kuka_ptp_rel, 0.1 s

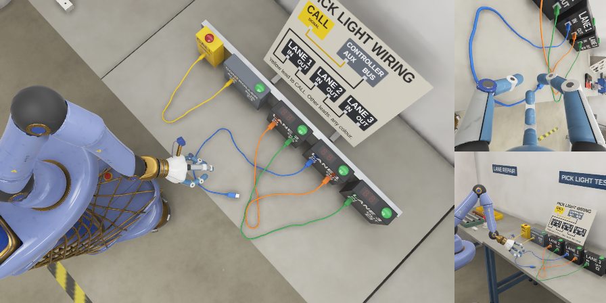R joints 11 39 -27 137 -6 -44 82, 455 -304 80, 59 -51 -63, -32 -86 39, 28, tips 0 -22 146, 19 11 147, -19 11 146. Torso joints 590. Base. Camera 426 -451 1143, 11 13 -98, 72 -69 -1

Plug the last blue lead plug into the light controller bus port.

PTP_REL {A1 1.65, A2 0.68, A3 -0.67, A4 -1.44, A5 -1.58, A6 1.67, A7 1.80}
GRIP(28.7)
